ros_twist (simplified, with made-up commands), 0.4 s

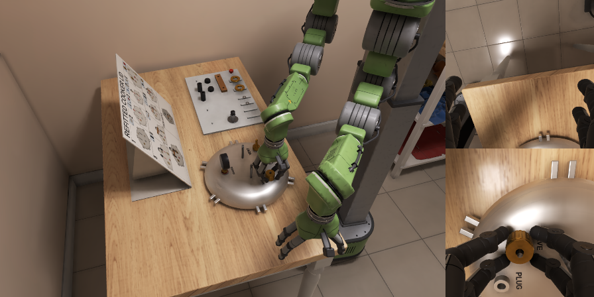R 368 227 841, 0 0 -100, 99 12 0, 23, tips 18 -19 147, 18 20 146, -18 20 146, -18 -20 147. L 356 552 938, 0 -1 -100, 100 -8 0, 126, tips 18 74 147, 18 -74 147, -18 -74 147, -18 74 147. Base. Camera 613 937 1730, -8 -69 -72, -99 15 -3

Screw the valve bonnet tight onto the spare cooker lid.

right_twist: {linear: {x: 0.000, y: 0.000, z: 0.000}, angular: {x: 0.00, y: 0.00, z: 0.00}}
right_gripper: {position: 0.013}
right_thumb: {thumb_x: 0.000, thumb_y: 0.015, thumb_z: 0.001}
right_index: {index_x: 0.000, index_y: -0.011, index_z: -0.001}
right_middle: {middle_x: 0.000, middle_y: -0.009, middle_z: 0.001}
right_ring: {ring_x: 0.000, ring_y: 0.013, ring_z: 0.001}
left_twist: {linear: {x: 0.000, y: 0.000, z: 0.000}, angular: {x: 0.00, y: 0.00, z: 0.00}}
left_gripper: {position: 0.126}
left_thumb: {thumb_x: 0.000, thumb_y: 0.000, thumb_z: 0.000}
left_index: {index_x: 0.000, index_y: 0.000, index_z: 0.000}
left_middle: {middle_x: 0.000, middle_y: 0.000, middle_z: 0.000}
left_ring: {ring_x: 0.000, ring_y: 0.000, ring_z: 0.000}
cmd_vel: {linear: {x: 0.000, y: 0.000}, angular: {z: 0.000}}
